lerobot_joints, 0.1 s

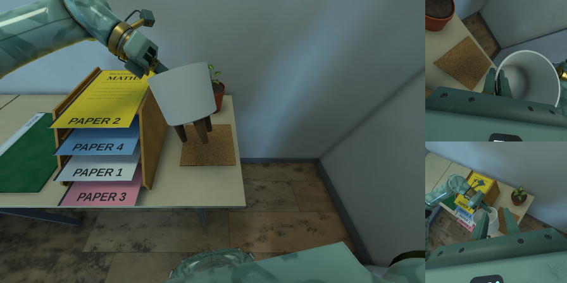R joints 153 37 -87 92 -96 96 4, 521 -101 500, 53 41 -74, 54 -84 -7, 33. L joints 113 29 -88 78 -66 86 -39, 559 17 251, -25 -72 -65, -77 -26 58, 7. Torso joints 191. Base. Head -10 53. Camera 209 -13 454, 60 -10 -80, -17 -99 0
{"right_j1.pos": 153.1, "right_j2.pos": 36.9, "right_j3.pos": -86.7, "right_j4.pos": 92.1, "right_j5.pos": -95.7, "right_j6.pos": 95.9, "right_j7.pos": 4.0, "right_grip.pos": 30, "left_j1.pos": 113.5, "left_j2.pos": 28.5, "left_j3.pos": -88.1, "left_j4.pos": 77.6, "left_j5.pos": -65.7, "left_j6.pos": 85.5, "left_j7.pos": -39.0, "left_grip.pos": 7, "t1.pos": 190.7, "forward.pos": 0.0, "left.pos": 0.0, "turn_left.pos": 0.0, "pan.pos": -9.7, "tilt.pos": 52.8}

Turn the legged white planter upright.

{"right_j1.pos": 153.3, "right_j2.pos": 36.2, "right_j3.pos": -87.8, "right_j4.pos": 90.4, "right_j5.pos": -95.9, "right_j6.pos": 96.8, "right_j7.pos": -0.8, "right_grip.pos": 30, "left_j1.pos": 115.7, "left_j2.pos": 22.6, "left_j3.pos": -91.8, "left_j4.pos": 75.9, "left_j5.pos": -72.6, "left_j6.pos": 78.8, "left_j7.pos": -47.1, "left_grip.pos": 0, "t1.pos": 191.1, "forward.pos": 0.1, "left.pos": -0.1, "turn_left.pos": 0.0, "pan.pos": -9.7, "tilt.pos": 52.7}
